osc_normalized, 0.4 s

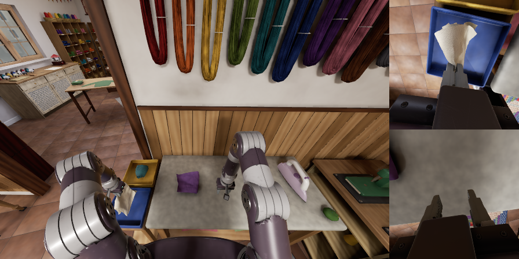R 425 -165 982, 4 0 -100, 0 -100 0, 50. L 400 458 1000, 10 13 -99, 1 -99 -13, 5. Base. Camera 41 14 1781, 78 0 -63, 0 -100 1

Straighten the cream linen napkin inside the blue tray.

[0.000, 0.000, 0.000, 0.000, 0.000, 0.000, -0.06, -0.012, 0.270, 0.072, -0.039, -0.002, -0.009, 0.89, 0.000, 0.000, 0.000]
